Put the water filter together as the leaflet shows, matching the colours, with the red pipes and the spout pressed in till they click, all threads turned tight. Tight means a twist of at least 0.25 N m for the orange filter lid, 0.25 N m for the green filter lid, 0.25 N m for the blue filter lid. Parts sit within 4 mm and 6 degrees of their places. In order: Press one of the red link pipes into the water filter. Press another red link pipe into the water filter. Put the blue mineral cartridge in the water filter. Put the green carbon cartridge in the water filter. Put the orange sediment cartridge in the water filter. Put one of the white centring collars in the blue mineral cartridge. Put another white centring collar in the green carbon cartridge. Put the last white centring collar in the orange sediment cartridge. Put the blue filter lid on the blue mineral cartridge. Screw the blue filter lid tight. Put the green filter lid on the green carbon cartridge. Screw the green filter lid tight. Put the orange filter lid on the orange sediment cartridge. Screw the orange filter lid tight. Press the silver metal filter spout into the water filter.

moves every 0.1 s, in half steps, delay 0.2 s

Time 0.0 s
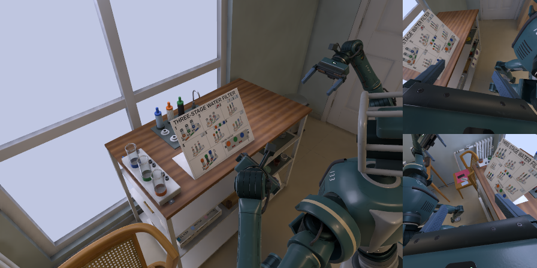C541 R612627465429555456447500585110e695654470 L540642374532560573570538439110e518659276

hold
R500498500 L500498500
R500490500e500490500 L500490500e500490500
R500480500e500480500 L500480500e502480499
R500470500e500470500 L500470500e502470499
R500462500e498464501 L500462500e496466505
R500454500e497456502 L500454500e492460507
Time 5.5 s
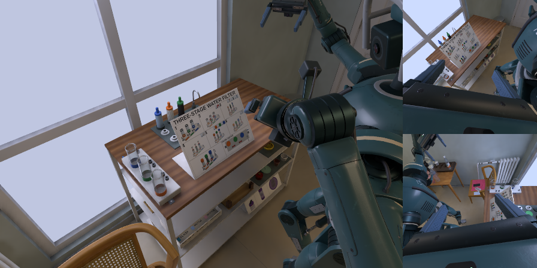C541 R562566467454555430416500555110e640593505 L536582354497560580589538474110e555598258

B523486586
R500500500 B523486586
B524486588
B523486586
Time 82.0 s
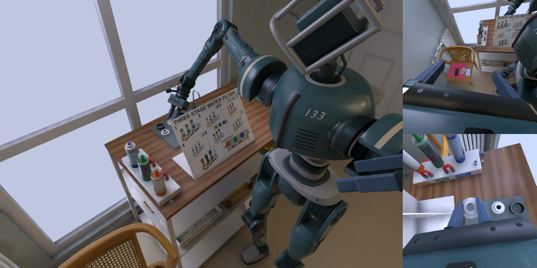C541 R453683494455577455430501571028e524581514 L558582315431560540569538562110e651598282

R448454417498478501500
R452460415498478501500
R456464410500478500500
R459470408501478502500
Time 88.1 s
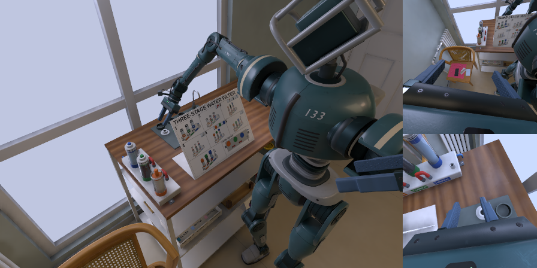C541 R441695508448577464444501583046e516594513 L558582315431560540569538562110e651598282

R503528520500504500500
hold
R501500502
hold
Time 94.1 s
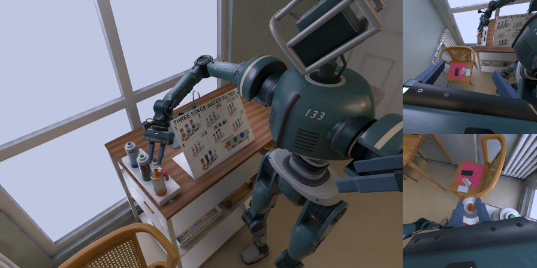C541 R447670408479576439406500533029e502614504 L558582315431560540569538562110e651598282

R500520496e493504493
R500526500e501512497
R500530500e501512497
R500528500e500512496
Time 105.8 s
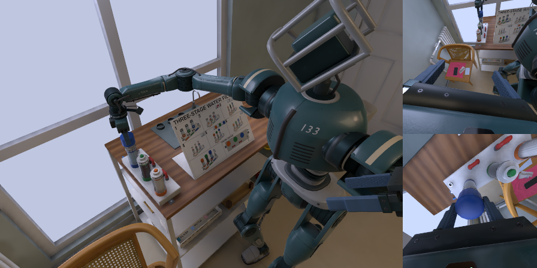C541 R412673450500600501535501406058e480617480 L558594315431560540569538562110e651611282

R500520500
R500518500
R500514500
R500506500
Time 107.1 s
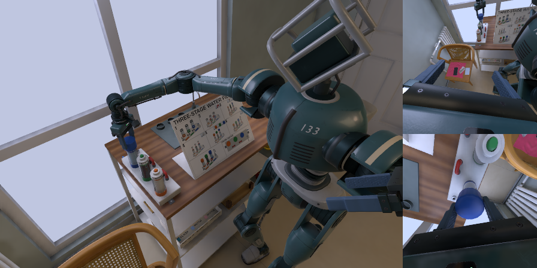C541 R412679450501600501459501409058e481620480 L558594315431560540569538562110e651611282

R501502497500620500500
R499502498500622500500
R498502497498620501500
R498502497498622501500e502496503
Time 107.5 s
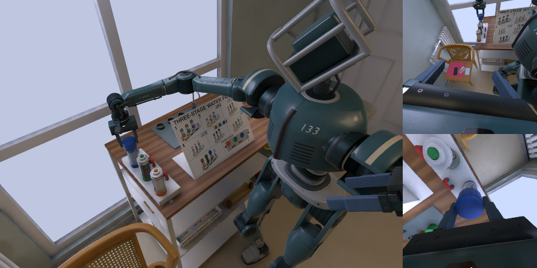C541 R412679450501600500403501475058e481621480 L558594315431560540569538562110e651611282

R498502497498622501500
R498502497498622501500
R498502497498624501500
R496502498498624501500
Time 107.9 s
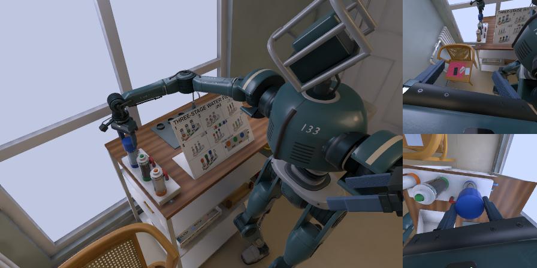C541 R412679450500600500419500558058e481621481 L558594315431560540569538562110e651610282

R496502498498622501500
R496502498498622501500
R496502498498622501500
R496502498498624501500
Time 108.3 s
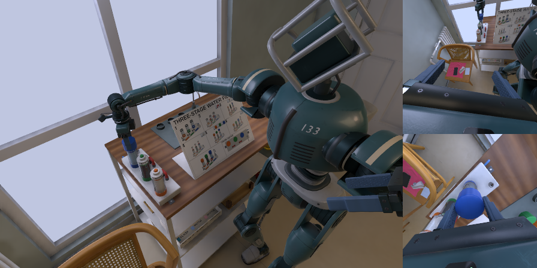C541 R413679450500600500494500600058e481621481 L558594315431560540569538562110e651611282

R497502499499622503500
R496502500501622502500e499496498
R496502500500622500500
R497502499498622501500
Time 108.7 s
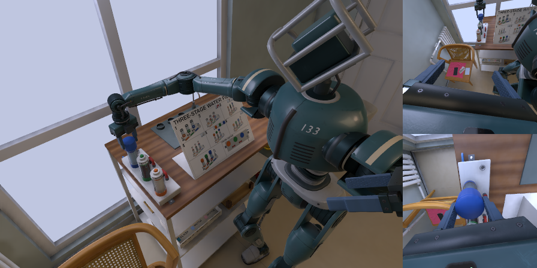C541 R412679450499600500573500568058e481622481 L558594315431560540569538562110e651611282

R497502499500622500500
R498502501500622500500
R498502501500614500500
R498502501500572500500
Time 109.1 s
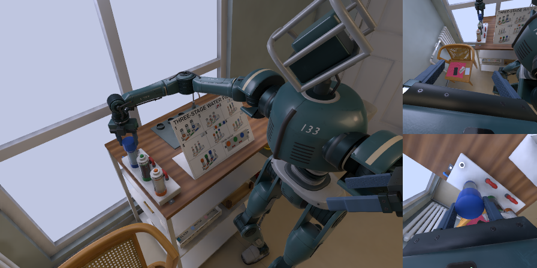C541 R412679449500600501599500486058e481622480 L558594315431560540569538562110e651610282

R498502501501530502500
hold
hold
R500502500500500500511
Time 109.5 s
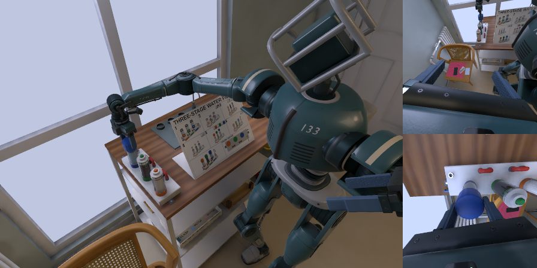C541 R412679450500600501577501437058e481622480 L558594315431560540569538562110e651610282

hold
hold
hold
R500498500501492502500
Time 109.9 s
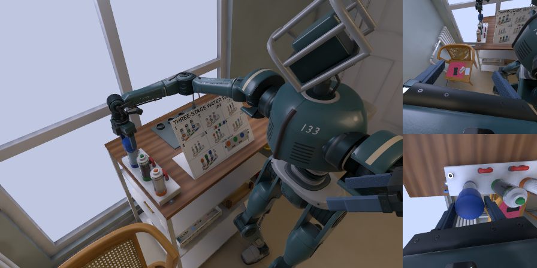C541 R412680450500600501577500436069e481622480 L558594315431560540569538562110e651611282

R500498500500454500500
R501500502500414500500
R501500502500392500500
R501500502500388500500
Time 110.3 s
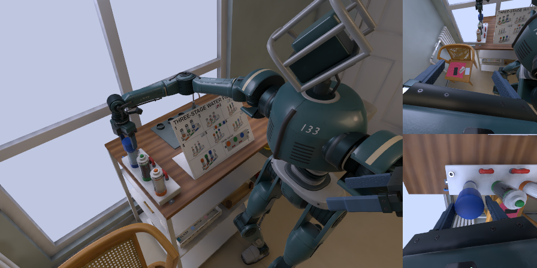C541 R412679450500600501585501447069e481622480 L558594315431560540569538562110e651610282

R502500499500388500500
R501500497500386500500
R500500500500386500500e498490501
R500500500500388500500
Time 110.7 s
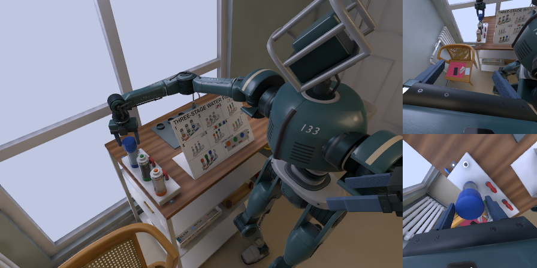C541 R412679450499600501597500523069e481622481 L558594315431560540569538562110e651610282

R500500500500390500500
R500500500500386500500
R500500500500386500500
R500500500500388500500
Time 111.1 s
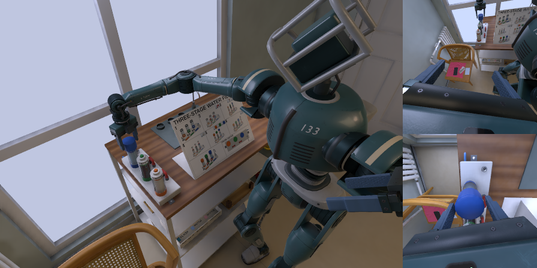C541 R412679450499600500551500586069e481621481 L558594315431560540569538562110e651611282

R500500500500390500500
R500500500500388500500
R500500500500388500500
R500500500500386500500
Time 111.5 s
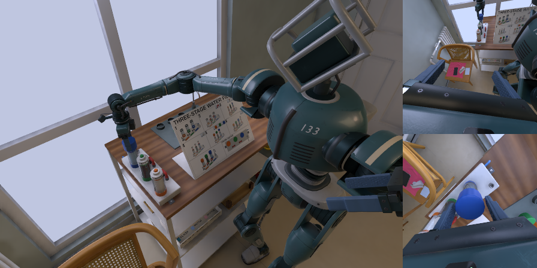C541 R412679450500600500472500596069e481621481 L558594315431560540569538562110e651611282

R500500500500386500500
R500500500500388500500
R498500501500388500500
R498500501500386500500
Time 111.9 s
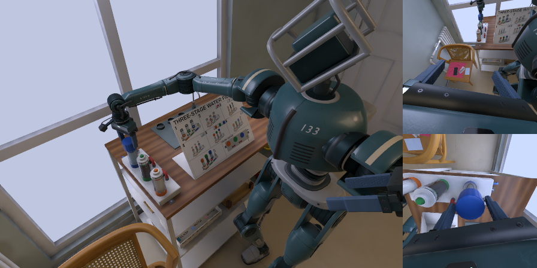C541 R412679450500600500411500545069e481621481 L558594315431560540569538562110e651611282

R500500500500388500500
R500500500500394500485
R500500500500432500500
hold
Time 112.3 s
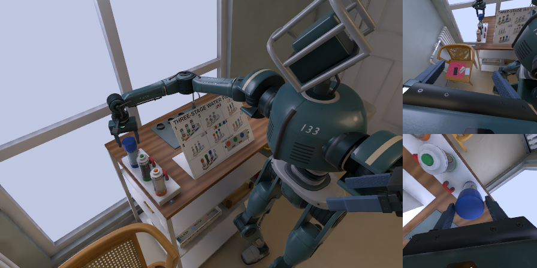C541 R412679450501600500406501466069e481621480 L558594315431560540569538562110e651611282

R500500500500496500500
R500500500500508500500
R500500500500546500500e501494502
R500500500500586500500
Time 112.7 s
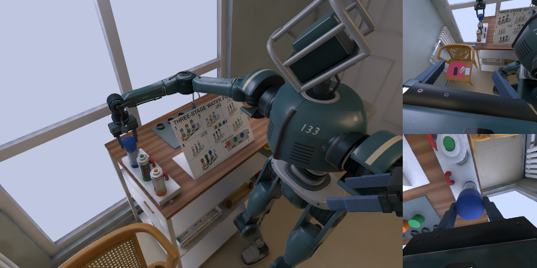C541 R412679450501600500420501440059e481621480 L558594315431560540569538562110e651611282

R500502500500608500500
R500502500500612500500
R500502500500614500500
R500502500500614500500
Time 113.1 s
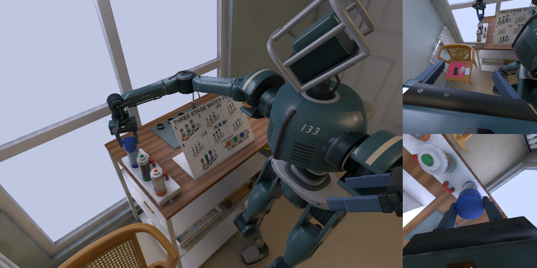C541 R412679450501600500401501486059e481621481 L558594315431560540569538562110e651611282

R500502500500612500500
R500502500500612500500
R500502500500612500500
R500502500500612500500
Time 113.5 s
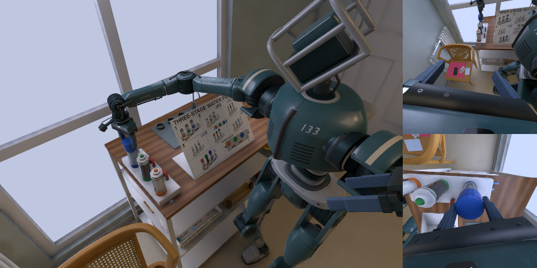C541 R412680450500600500422500563059e481621481 L558594315431560540569538562110e651611282

R500502500500612500500
R500502500500614500500e501494502
R500502500500614500500
R500502500500612500500
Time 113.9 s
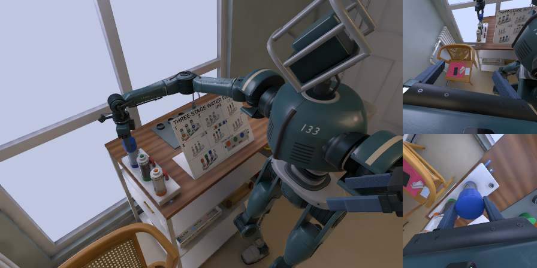C541 R412680450500600500492500600059e481622481 L558594315431560540569538562110e651611282

R500502500500612500500
R500502500500614500500
R500502500500614500500
R500502500500614500500
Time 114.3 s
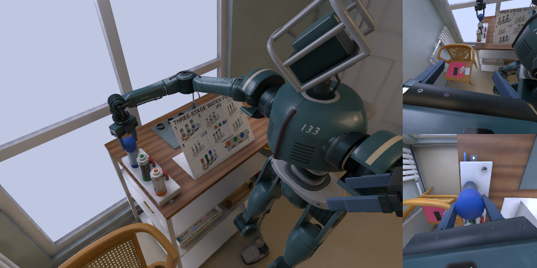C541 R412680450499600500567500574059e481621481 L558594315431560540569538562110e651610282

R500502500500614500500
R500502500500612500500
R500502500500614500500
R500502500500604500500
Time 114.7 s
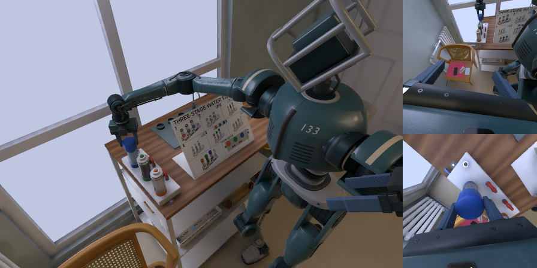C541 R412680450500600501600500502059e481622481 L558594315431560540569538562110e651610282

R500502500500566500500
R500502500500526500500
hold
hold
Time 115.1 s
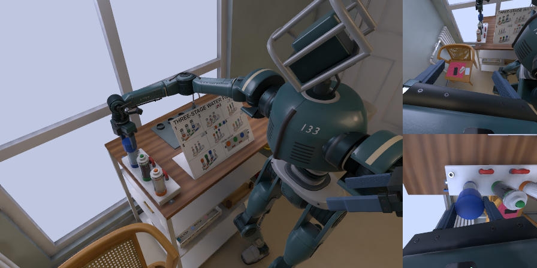C541 R412680450500600501578501438059e481622480 L558594315431560540569538562110e651610282

R500502500500500500510
hold
hold
hold
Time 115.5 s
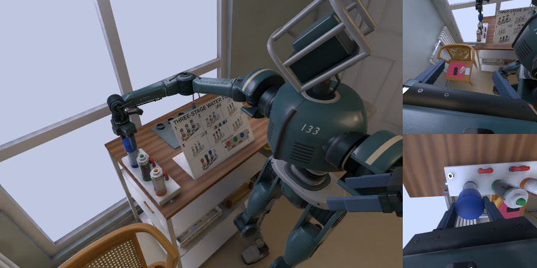C541 R412680450500600501577501436063e481622480 L558594315431560540569538562110e651610282

R500498500500492500500
R500498500500454500500
R500498500500414500500
R500500500500394500500e502494503
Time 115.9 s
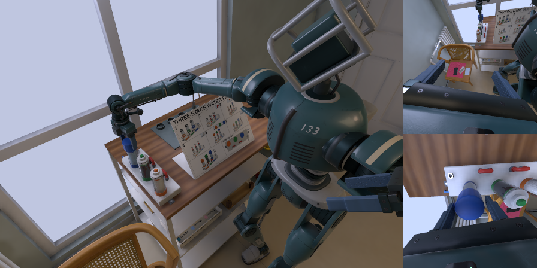C541 R412680450500600501578501438069e481622480 L558594315431560540569538562110e651610282

R500500500500388500500
R500500500500386500500
R500500500500388500500
R500500500500388500500
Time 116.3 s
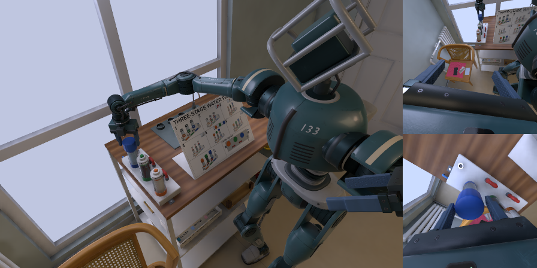C541 R412680450500600501600500502069e481622481 L558594315431560540569538562110e651610282

R500500500498388501500
R500500500498386501500
R500500500500386500500
R500500500500388500500
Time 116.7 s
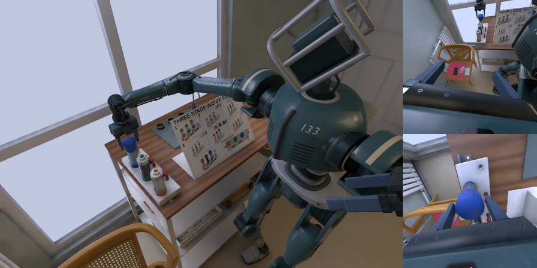C541 R412680450499600500567500574069e481622481 L558594315431560540569538562110e651610282

R500500500500388500500
R501500502500388500500
R500500500500386500500e499494498
R500500500500388500500
